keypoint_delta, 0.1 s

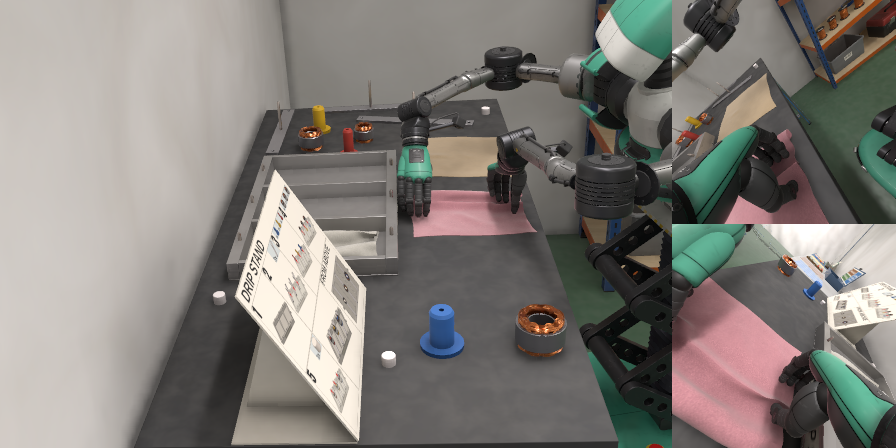R 138 831 1649, -2 100 -1, -6 -1 -100, 33, tips 16 26 123, 21 72 124, 4 76 125, -13 76 122, -28 78 109. L 339 830 1633, -1 100 2, -5 2 -100, 35, tips 15 -25 123, 21 -74 125, 4 -75 125, -13 -76 122, -28 -78 110. Base. Camera 845, -3 46 89, 100 7 0

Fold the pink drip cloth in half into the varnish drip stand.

R500506501502500518500501486t499487502i501507501m500501501r500501500l500500500 L499505500499499484501500509t499510501i500495500m500498500r500498500l500499500 B500500500
